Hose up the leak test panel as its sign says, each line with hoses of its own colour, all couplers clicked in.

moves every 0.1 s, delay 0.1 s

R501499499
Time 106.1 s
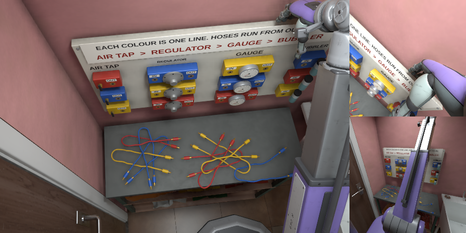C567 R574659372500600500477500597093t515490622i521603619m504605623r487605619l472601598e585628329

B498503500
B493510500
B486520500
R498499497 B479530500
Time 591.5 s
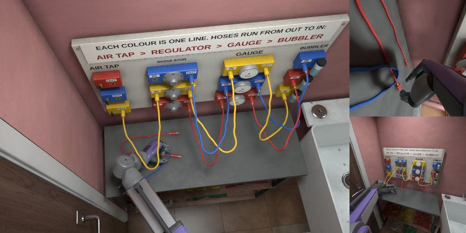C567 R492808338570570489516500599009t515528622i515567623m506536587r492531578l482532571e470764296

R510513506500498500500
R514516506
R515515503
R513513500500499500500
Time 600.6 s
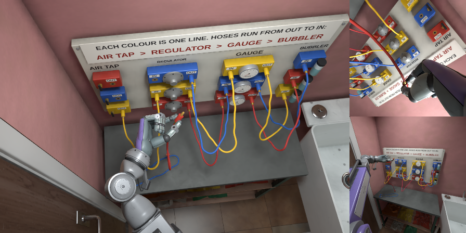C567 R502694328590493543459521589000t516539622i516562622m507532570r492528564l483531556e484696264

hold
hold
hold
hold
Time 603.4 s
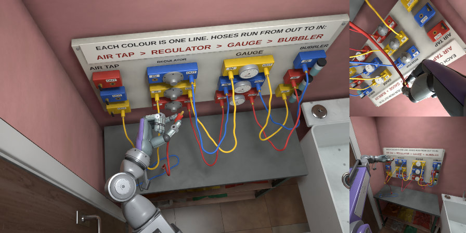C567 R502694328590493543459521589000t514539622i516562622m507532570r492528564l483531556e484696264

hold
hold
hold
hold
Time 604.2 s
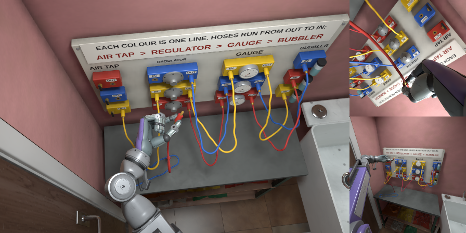C567 R502694328590493543459521589000t515539622i516562622m507532570r492528564l483531556e484696264

hold
R501500500499499500500
R496504500496498498500
R491508500492496495500
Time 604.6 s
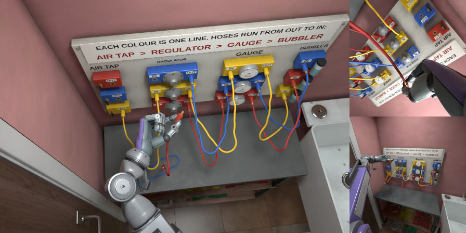C567 R502694328590493544459522588000t515539622i516562622m507532570r492528564l483531556e484696264

R486512501489494492500
R484514502486493491500
R484514503485493490500t504522490i504475492
R485515503485493490500t505524488i505473490
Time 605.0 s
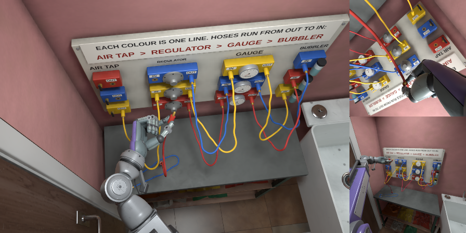C567 R496699329586491551456538581000t515539622i516562622m507532570r492528564l483531556e481697264

R485516504485493490500t504526487i503472489
R485517506485493491500t505527486
R486517508485493491500t505526487
R487519509485493491500
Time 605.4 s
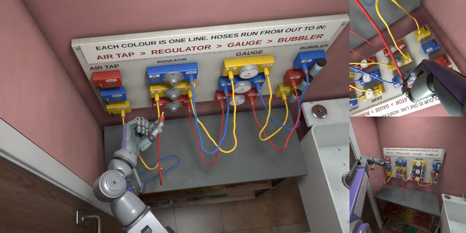C567 R489706331579491561456560566000t515539622i517562622m507532570r492528564l483531556e477697266

R487521511485493490500
R487523512485493490500
R487525513485493490500
R488527514485493491500
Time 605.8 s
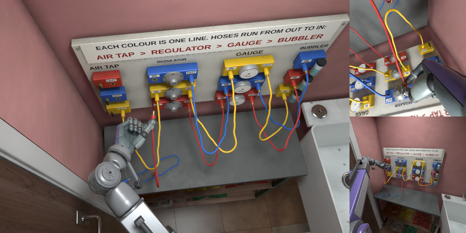C567 R483714336572494570460578547000t515539622i517562622m507532570r492528564l483531556e473699272

R490530516486493491500
R492532517486493492500
R494534517487494492500
R497535517489495493500t506526487i504473490
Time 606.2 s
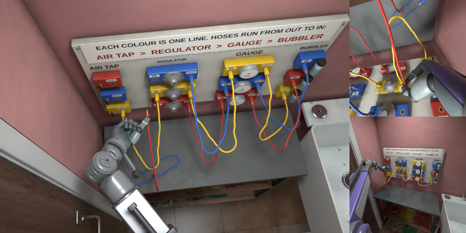C567 R478727343564500577468591527000t515539622i517562622m507532570r492528564l483531556e469705280

R500536516491495495500
R502536515492496496500
R506536515493497496500
R509535516494497496500
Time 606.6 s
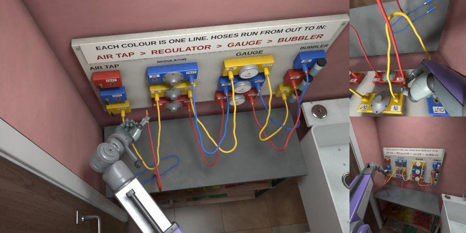C567 R477742350559505580475596512000t517539622i516562622m507532570r492528564l483531556e468714289

R515532516494497497500
R520527516494497497500
R521520513494497497500t502526487i505473490
R519514511495498497500
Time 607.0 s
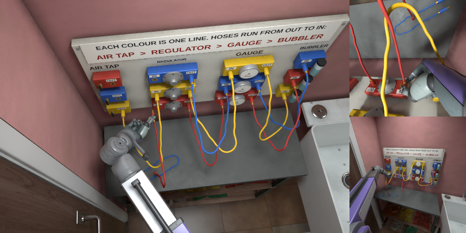C567 R482756357556509582480598503000t518539622i516562622m507532570r492528564l483531556e471724296

R512507506497499498500t500519492i503480494
R506502502t500511496i502488497l501500500
hold
Rt500512495
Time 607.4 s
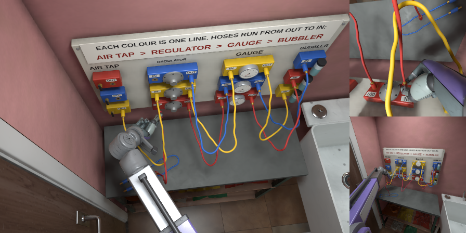C567 R487760360555511583483598498000t517538622i516562622m507532570r492528564l483531556e475727300

R501498499
hold
hold
R501498499
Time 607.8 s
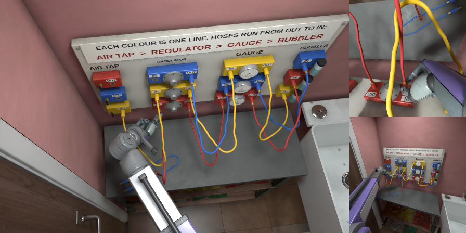C567 R487760360555511583483598498000t517538622i516563622m507532570r492528564l483531556e475727300

R501497499
hold
hold
hold
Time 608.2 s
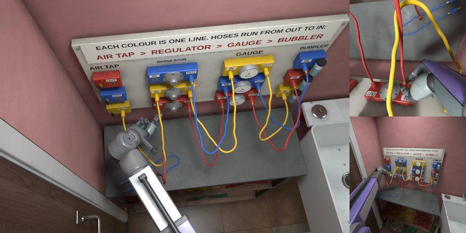C567 R487760359555511583483598498000t516538622i516563622m507532570r492528564l483531556e475726300

R500502502
R498505505
R499504506
R500501505t499512496r499501499l500500501
hold
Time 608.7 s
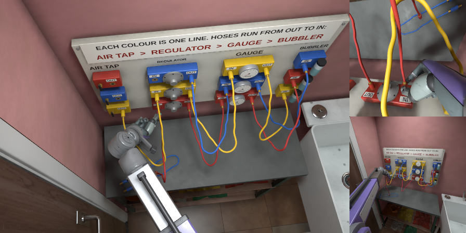C567 R486761361555511583483598498000t516538622i516563622m507532570r492528564l483531556e474728301

R501499502
R501499502
R501499502
Rt501514494i502486496
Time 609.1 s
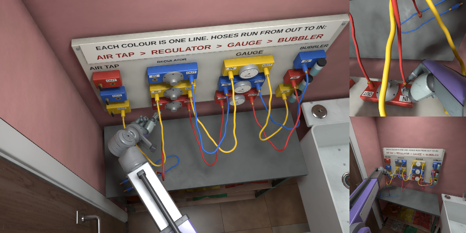C567 R486761362555511583483598498000t515538622i516562622m507532570r492529564l483531556e474728302

Rt501517493i503483495
Rt501519491i503480494
Rt501521490i503477493
Rt502524488i504474491
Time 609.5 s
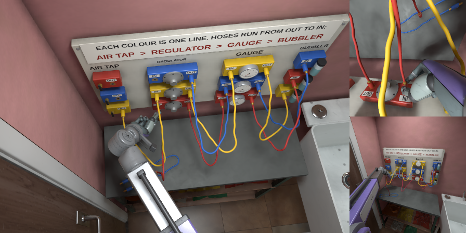C567 R486761362555511583483598498000t516539622i516562622m507532570r492529564l483531556e474728303

Rt502526487i505472490
Rt503527486i505473490
R500499502499503500500t504534481i506466485
R499498503498509500500t505535479i507465483
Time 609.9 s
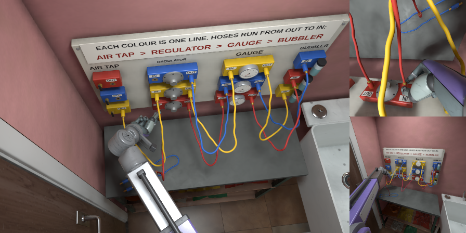C567 R486761362555511583483598498000t516538622i516561622m507532570r492529564l483531556e474728303

R498497506498511500500
R500497508499507500500i507464483
R501496509
R502496509
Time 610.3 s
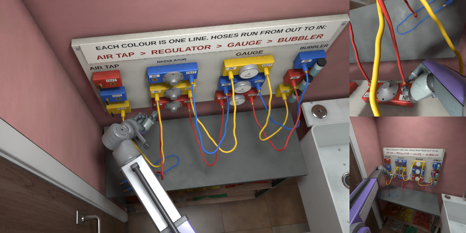C567 R485761364564513576483598498000t516539622i516562622m507532570r492529564l483531556e469727308

R502495510
R503495511t503533481i507462482
R503494512t504534479i507463483
R503494512
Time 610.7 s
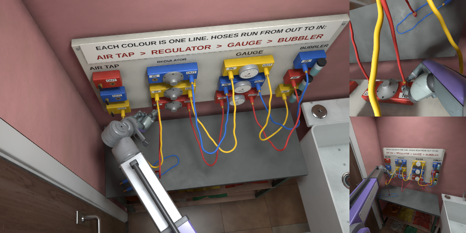C567 R485760365564514575482598497000t517541621i517563622m507532570r492529564l483531556e469726310

hold
R502498511
R501500511
hold
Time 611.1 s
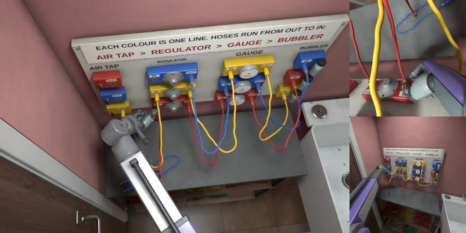C567 R485760365564514575482598496000t518544620i516566623m507532570r492529564l483531556e469725311

hold
hold
R502498507
R502498505
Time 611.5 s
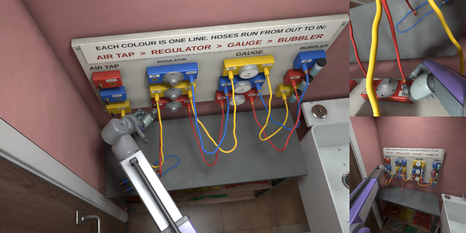C567 R485760366564514575482598497000t519544620i516566623m507532570r492529564l483531556e469726311

R502499503
R501499500
R501499497
R501500497
